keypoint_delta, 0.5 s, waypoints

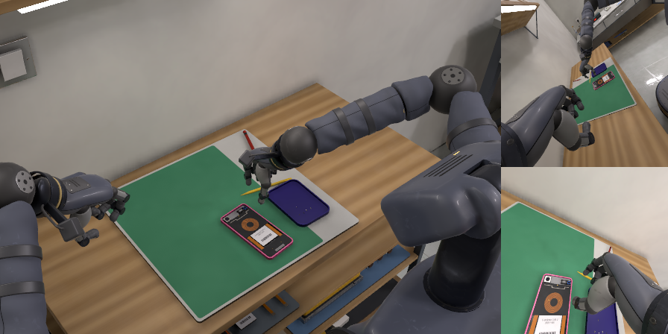R 32 920 972, -11 99 -6, -43 1 90, 31, tips 15 15 125, 15 79 126, 6 43 74, -10 40 66, -22 39 60. L -222 729 670, 6 99 13, -62 14 -77, 14, tips 17 -26 107, 17 -68 108, 6 -43 74, -10 -40 66, -21 -39 59. Base. Camera 1796, 2 66 75, 100 -2 0

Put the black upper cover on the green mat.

R480514464528499498495501487t500500500i500500500m499500500r500500501l500500500 L500500500497501497503499504t500500500i500501500m500500500r500500500l500501500 B500500500
